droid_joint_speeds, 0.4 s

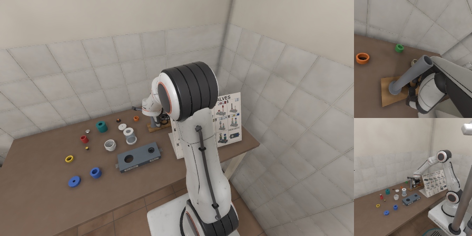R joints -4 22 116 -71 33 90, 649 -37 35, 0 0 -100, 76 -65 0, 5, tips 25 48 154, 25 86 157, 9 62 106, -14 57 94, -30 56 85. Torso joints 519. Base. Camera 16 125 737, 64 -28 -71, -40 -92 0

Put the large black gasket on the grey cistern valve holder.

[0.00, 0.05, 0.01, -0.09, -0.03, 0.12, 0.97, 0.000, 0.000, 0.000, 0.000, 0.000, 0.000, 0.000, 0.000, 0.000, 0.000, 0.000, 0.000, 0.000, 0.000, 0.000, 0.000, 0.000, 0.000, 0.000]
